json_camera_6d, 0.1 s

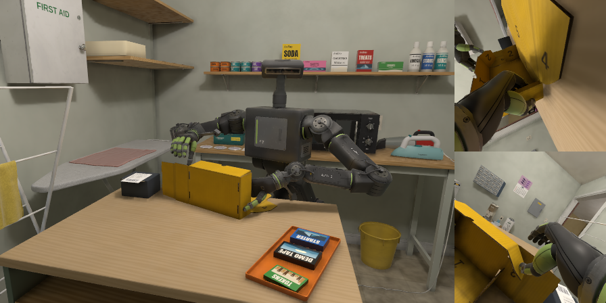R -157 29 1161, -7 87 -48, -19 -49 -85, 59, tips 15 10 124, 21 84 125, 4 85 125, -12 86 121, -27 87 109. L 58 194 1039, -53 59 -60, 78 6 -63, 4, tips 14 -43 122, 20 -62 125, 4 -61 123, -12 -60 120, -27 -60 109. Base. Camera 445, 1 -98 -21
{"right": {"position": [-0.157, 0.029, 1.161], "rotation": [0.979, -0.031, -0.201, -0.190, -0.488, -0.852], "gripper": 0.059, "thumb": [0.015, 0.010, 0.124], "index": [0.021, 0.084, 0.125], "middle": [0.004, 0.085, 0.125], "ring": [-0.012, 0.086, 0.121], "little": [-0.027, 0.087, 0.109]}, "left": {"position": [0.058, 0.194, 1.039], "rotation": [0.335, 0.803, 0.493, 0.778, 0.060, -0.626], "gripper": 0.004, "thumb": [0.014, -0.043, 0.122], "index": [0.020, -0.062, 0.125], "middle": [0.004, -0.061, 0.123], "ring": [-0.012, -0.060, 0.120], "little": [-0.027, -0.060, 0.109]}, "base": [0.000, 0.000, 0.000]}

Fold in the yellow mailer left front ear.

{"right": {"position": [-0.141, 0.050, 1.160], "rotation": [0.975, -0.027, -0.222, -0.197, -0.572, -0.796], "gripper": 0.061, "thumb": [0.015, 0.009, 0.124], "index": [0.021, 0.084, 0.125], "middle": [0.004, 0.085, 0.126], "ring": [-0.012, 0.085, 0.121], "little": [-0.027, 0.087, 0.109]}, "left": {"position": [0.058, 0.202, 1.041], "rotation": [0.348, 0.794, 0.498, 0.776, 0.054, -0.628], "gripper": 0.000, "thumb": [0.019, -0.068, 0.110], "index": [0.020, -0.046, 0.119], "middle": [0.004, -0.057, 0.122], "ring": [-0.012, -0.060, 0.120], "little": [-0.027, -0.061, 0.109]}, "base": [0.000, 0.000, 0.000]}
